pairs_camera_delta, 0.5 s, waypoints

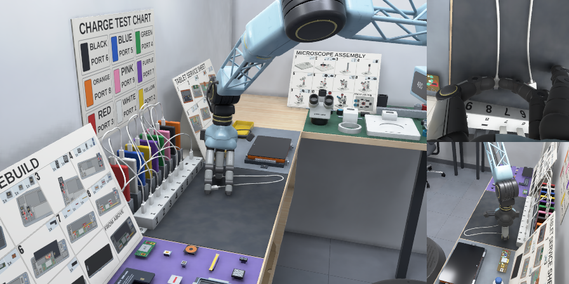R 17 110 1302, -6 95 31, -3 31 -95, 6, tips 0 -18 158, 30 112 167, 0 11 160, -30 109 168. Base. Camera 574, 1 -93 -36

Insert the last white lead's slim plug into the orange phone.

position x=+0 y=-13 z=-4 rotation rx=+0.4 ry=+0.0 rz=+0.0 grip=-6 thumb thumb_x=+0 thumb_y=+4 thumb_z=-2 index index_x=+0 index_y=-7 index_z=+4 middle middle_x=+0 middle_y=-5 middle_z=-2 ring ring_x=+0 ring_y=-3 ring_z=+2 | base forward=+0 left=+0 turn_left=+0.0
